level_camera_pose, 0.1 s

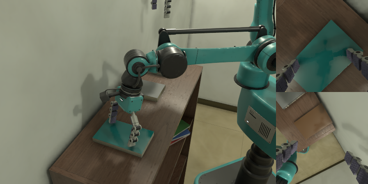R 100 393 1171, 0 100 0, -38 0 93, 116. L -57 614 628, -20 97 -13, -53 0 85, 116. Camera 639, 0 58 82, 100 0 0
R525598543500600500462500593116 L486654407480597487447500585116

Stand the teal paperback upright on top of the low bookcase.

L487655407480597486444500583116
